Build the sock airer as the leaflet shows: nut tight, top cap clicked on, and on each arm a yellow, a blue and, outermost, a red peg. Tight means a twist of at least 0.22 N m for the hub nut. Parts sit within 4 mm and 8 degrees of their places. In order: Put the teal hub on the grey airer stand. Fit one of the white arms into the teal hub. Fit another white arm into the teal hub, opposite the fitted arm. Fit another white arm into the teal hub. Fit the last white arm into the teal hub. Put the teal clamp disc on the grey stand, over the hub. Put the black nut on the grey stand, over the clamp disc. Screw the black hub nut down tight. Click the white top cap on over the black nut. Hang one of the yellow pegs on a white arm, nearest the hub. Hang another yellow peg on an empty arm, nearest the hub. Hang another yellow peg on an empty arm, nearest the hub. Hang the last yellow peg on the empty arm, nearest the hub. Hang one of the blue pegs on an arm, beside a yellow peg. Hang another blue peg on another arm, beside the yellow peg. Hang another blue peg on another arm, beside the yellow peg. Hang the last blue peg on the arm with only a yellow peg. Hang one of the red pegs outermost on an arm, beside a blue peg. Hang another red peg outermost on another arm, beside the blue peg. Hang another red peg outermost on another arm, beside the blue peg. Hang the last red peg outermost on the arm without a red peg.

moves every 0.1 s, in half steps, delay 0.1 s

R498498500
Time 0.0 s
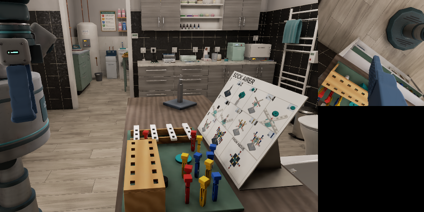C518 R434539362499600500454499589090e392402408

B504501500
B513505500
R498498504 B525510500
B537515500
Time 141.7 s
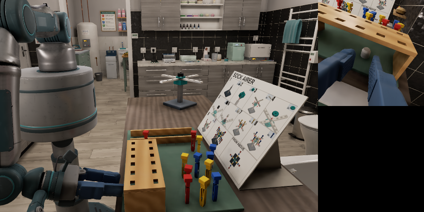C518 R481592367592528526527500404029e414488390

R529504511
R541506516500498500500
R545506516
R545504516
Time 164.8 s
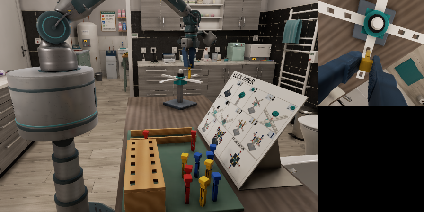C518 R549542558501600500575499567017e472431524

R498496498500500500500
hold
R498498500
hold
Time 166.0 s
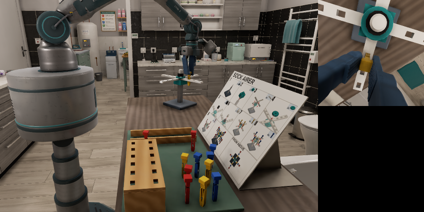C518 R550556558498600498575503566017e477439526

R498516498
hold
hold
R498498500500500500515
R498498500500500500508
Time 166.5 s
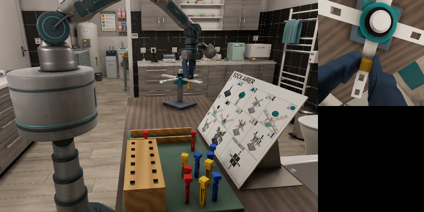C518 R550558558499600499575502566017e477440527

hold
hold
hold
hold
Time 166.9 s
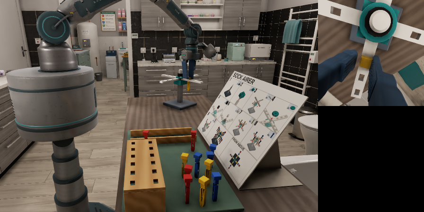C518 R550558558499600498575502566026e477440527

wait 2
R498488500
R498472500
R498456494
R495452482500498500500
R492462456500496500500
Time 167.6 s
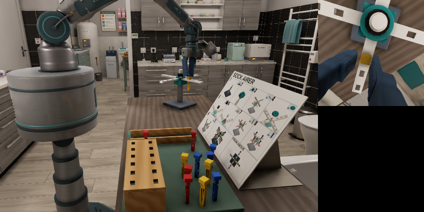C518 R550552557499600498575502566026e475436525

R485482425500494500500
R481500397500492500500
R481510383500490500500
R480516379500490500505
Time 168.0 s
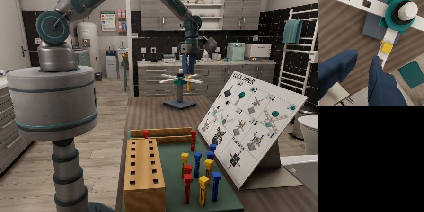C518 R547550541499600499572502570026e473429515

R478518379500490500500
R478520379500490500500
R478518379498490500497
R478518379498492500500
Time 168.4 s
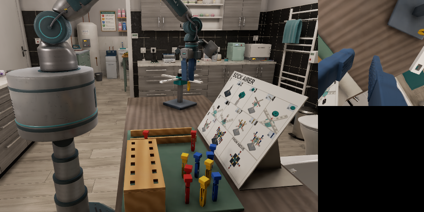C518 R543554515499600500566501575031e474425502

R479518381498492500500
R478518379498490500500
R476518379498490500500
R479518381500490500500
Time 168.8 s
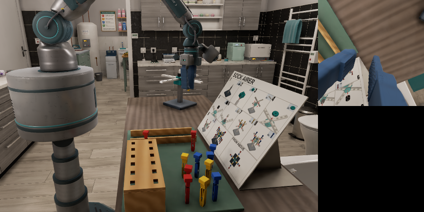C518 R540558490499600499561501580028e474424489

R477518381500490500500
R478518379498490500500
R478518379498492500500
R479518381498492500500
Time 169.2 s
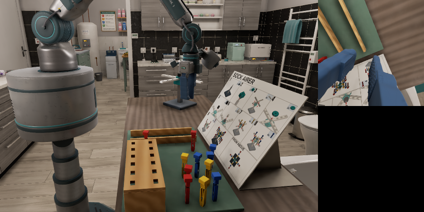C518 R536563465499600500555500584028e474427474

R479518381498490500500
R479516381498490500500
R479518381498490500500
R478518379498490498500
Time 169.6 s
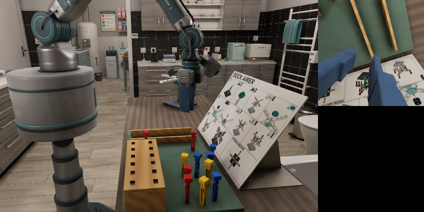C518 R532567440499600500549500587028e473431460

R476518379498490500500
R477518381498492500500
R479518381500492500500
R481518385500490498500
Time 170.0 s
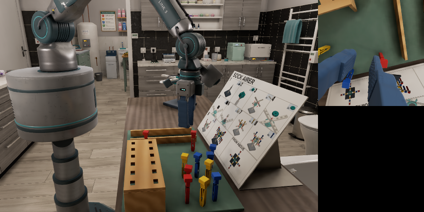C518 R528572414499600500543500590028e471438445

R481516389498490498500
R482512409498492500500
R485508435498496500500
R492504462498498500500
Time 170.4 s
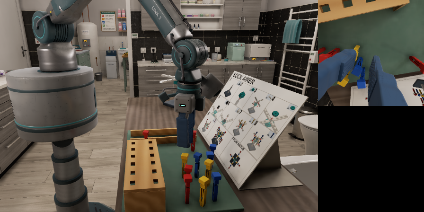C518 R525575393499600501537499593028e469446434

R495500484
hold
hold
hold
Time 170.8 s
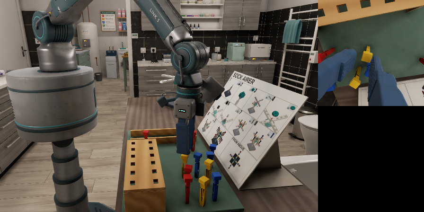C518 R524576390499600500536500593028e468447433

hold
R498514502500498498500
R496530502
R496538502
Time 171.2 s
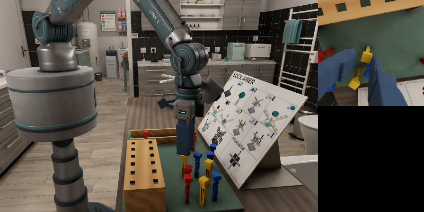C518 R524579390500600500535500594028e469449433

R498532502
R498520502
R498510500
hold
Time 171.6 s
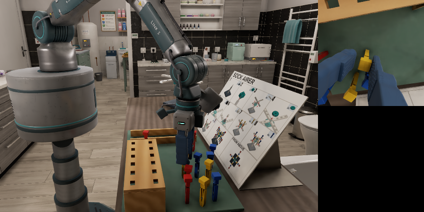C518 R524585390500600500535500594028e470453432

hold
R496498502500500500472
R496498502
hold
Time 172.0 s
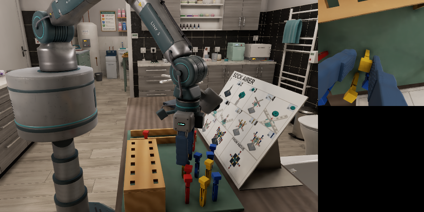C518 R524585390500600500535500594018e470453432

hold
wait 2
R498494500
R498486500
R498476502
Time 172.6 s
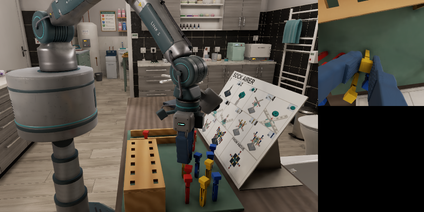C518 R524585390500600500535500594018e470453432

R496464502
R496458502
R496462500
R498470500
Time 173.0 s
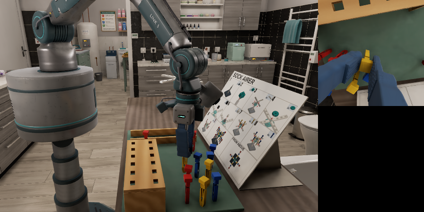C518 R524578390500600500535500594018e468447433

R498482500
hold
hold
hold
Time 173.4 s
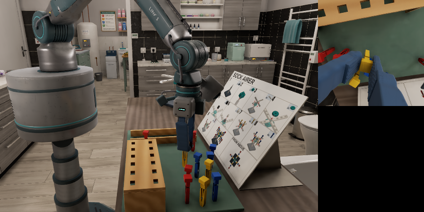C518 R524575390500600500535500594018e468446434

R497492522500492500500
R496484548500482500500
R498474580498468500500
R497470602500460500500
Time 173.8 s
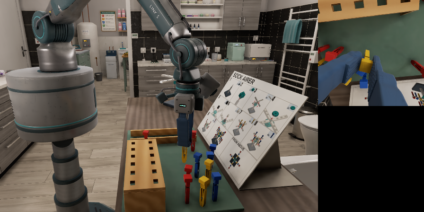C518 R524573398500600500523500597018e468441439

R497466616500454500500
R498464622502452502500
R498464624502452502500
R498464624502452502500
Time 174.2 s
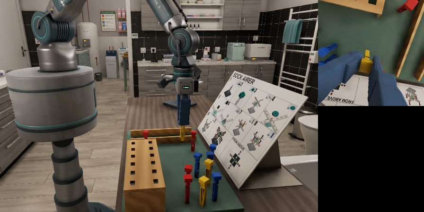C518 R524566423500600499489501599018e468429453

R498464622502450502500
R498464624502450502500
R498464624502452500500
R498464624502452500500
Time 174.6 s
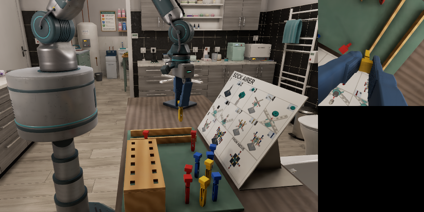C518 R524559449500600499455501589018e467420468

R496464624502450502500
R496464624502450502500
R498464624502450502500
R498464624502452502500
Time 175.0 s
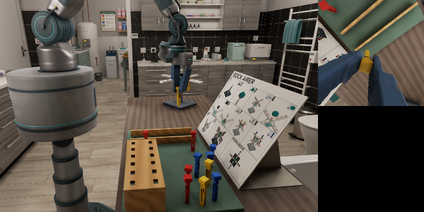C518 R523552474499600499426500568018e463414482

R498466626502452502500
R500466626502450500500
R498470626502450500500
R498474626502450502500
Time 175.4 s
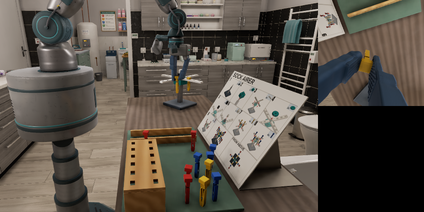C518 R523546500499600499407500538018e459410496

R500478628502450502500
R500482628502448502500
R500486628502448502500
R500490628502448500500
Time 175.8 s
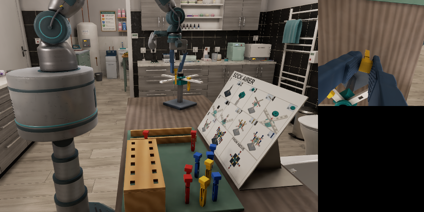C518 R523542526498600499400498501018e458411509

R500492630502448500500
R500496630502448500500
R500498628502450502500
R500498626502450502500
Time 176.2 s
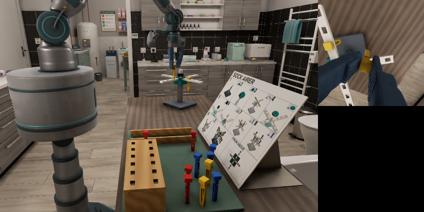C518 R524542553498600498407497465018e459416522

R499498620502450500500
R499498610502454500500
R500498584502466500500
R501498558502478500500
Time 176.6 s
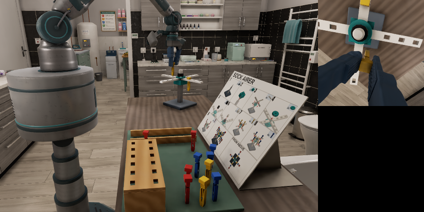C518 R524542576498600497422497437018e459423534

R499498526502488500500
R498498506
R500498496502500500500
hold
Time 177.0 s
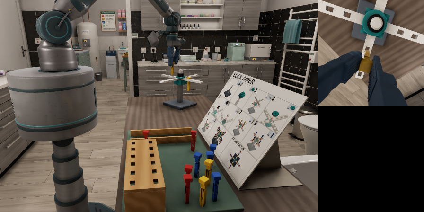C518 R524542580498600498426497433018e460424535

hold
R500506498
R500516496502500500500
R500524496
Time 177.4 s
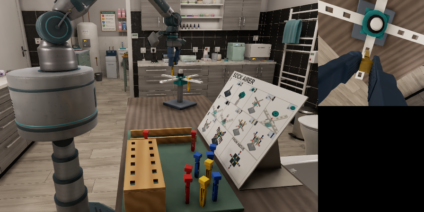C518 R524544579498600499426497433018e460425535

R500530496
R498544498
R498556498500500498500
R500548498
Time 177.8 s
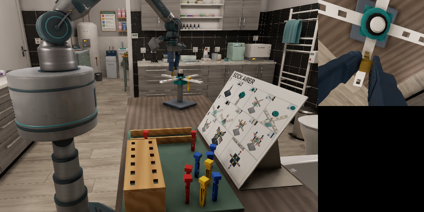C518 R524553579498600499426498433018e463429537

R500534498
R500514498
hold
hold
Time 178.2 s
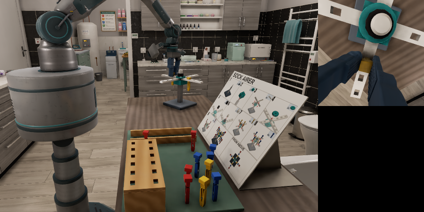C518 R524558579498600499426498433018e465432538

hold
hold
R498498496500500500515
R498498496500500500508
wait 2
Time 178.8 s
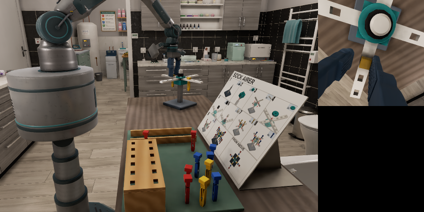C518 R524558579498600499426498433031e465432538

hold
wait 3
R498486498
R496468498
R496448490
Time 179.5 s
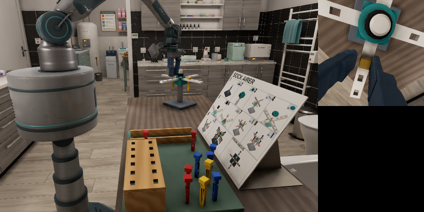C518 R524556579498600499426498433026e464430538

R497432480500502500500
R502434454500508500500
R504456422500516500500
R505484394500522500500
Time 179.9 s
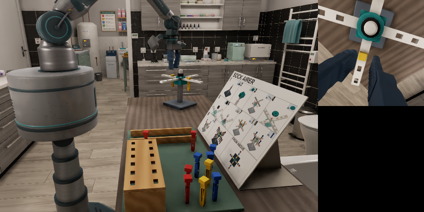C518 R524544573499600499423499436026e460422530

R507504380500524500500
R506516374498524500504
R506520374498524500500
R506520376498524500500
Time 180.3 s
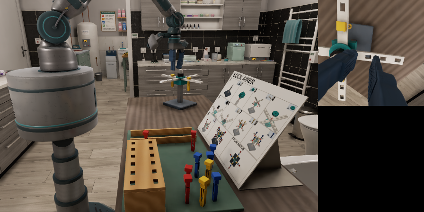C518 R526546548499600500414499450027e462417518

R506518376498524500497
R504520374498524500500
R504520374498524498500
R504520376498526498500
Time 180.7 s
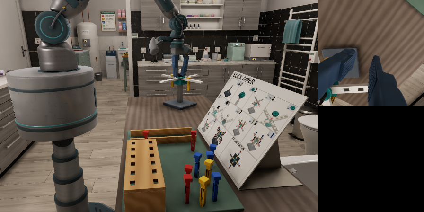C518 R528550522498600500406498466027e465416505

R506520376498526500500
R504520376498524500500
R504520376498524500500
R504518378498524498500
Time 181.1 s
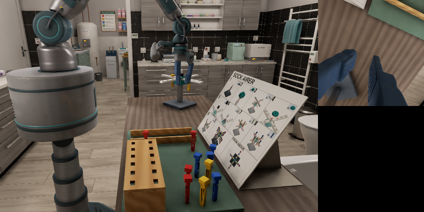C518 R529555496498600500401499483027e468418492

R506518378498524498500
R506520378498524498500
R506520376498526500500
R506520376498526500500
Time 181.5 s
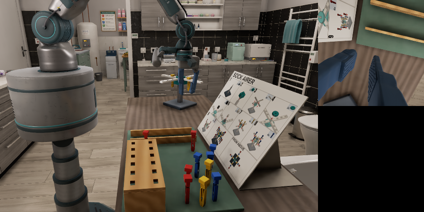C518 R531560470499600501400499501027e471423477

R504518378498524498500
R504518378498524498500
R504518378498524498500
R506520376498524500500
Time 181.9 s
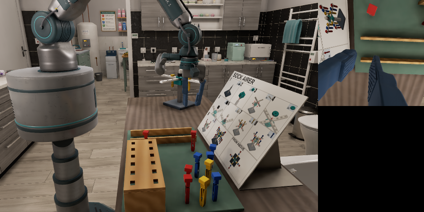C518 R533564445499600501402499519027e473429463

R506520376498524500500
R506518378498524498500
R504518378498524498500
R504518378498524498500
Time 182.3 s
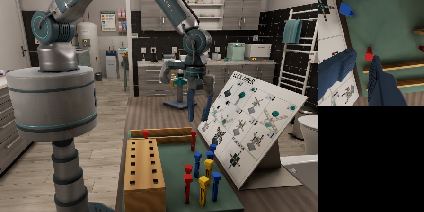C518 R534569419499600501407499536027e473439448

R504520378498526500500
R505520382498524498500
R505518386498522498500
R504512406498520498500
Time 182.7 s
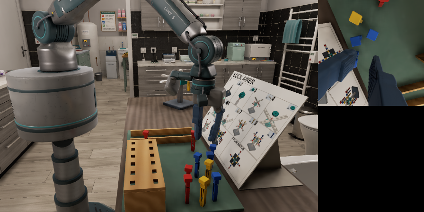C518 R536574393499600501414499552027e473454435

R503508432498514498500
R502504462498508498500
R499500484
hold
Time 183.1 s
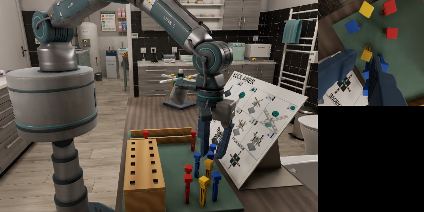C518 R537576380500600501420499559027e473461430

hold
hold
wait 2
R498494502
hold
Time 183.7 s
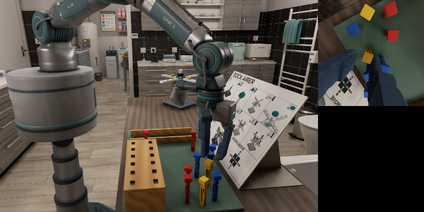C518 R537576380500600500419500559027e473461430

hold
R496498502
hold
R496498502
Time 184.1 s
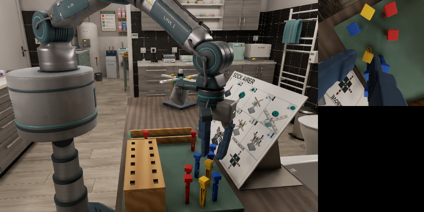C518 R537576380500600500419500559027e472461430

R496502502500506500500
R496510504500512500500
R496522504500512502500
R496530504500508500500
